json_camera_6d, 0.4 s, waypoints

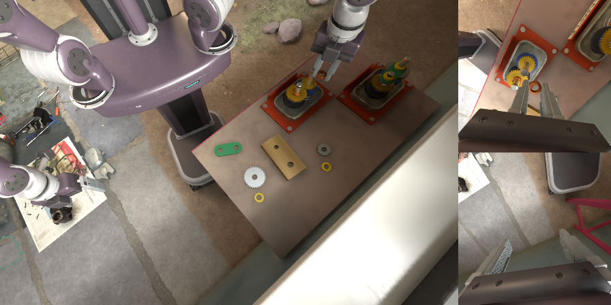R -436 127 622, 8 33 94, 91 -42 7, 94. L 254 -218 559, 9 35 93, 87 43 -24, 25. Base. Camera 1453, -8 -33 -94
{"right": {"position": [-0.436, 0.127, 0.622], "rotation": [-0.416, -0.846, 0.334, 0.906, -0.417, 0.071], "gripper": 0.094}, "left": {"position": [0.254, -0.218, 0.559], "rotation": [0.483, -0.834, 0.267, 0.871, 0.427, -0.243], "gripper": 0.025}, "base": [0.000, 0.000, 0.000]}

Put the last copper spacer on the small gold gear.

{"right": {"position": [-0.436, 0.127, 0.622], "rotation": [-0.416, -0.846, 0.335, 0.906, -0.417, 0.071], "gripper": 0.094}, "left": {"position": [0.242, -0.247, 0.568], "rotation": [0.492, -0.831, 0.259, 0.867, 0.439, -0.237], "gripper": 0.000}, "base": [0.000, 0.000, 0.000]}
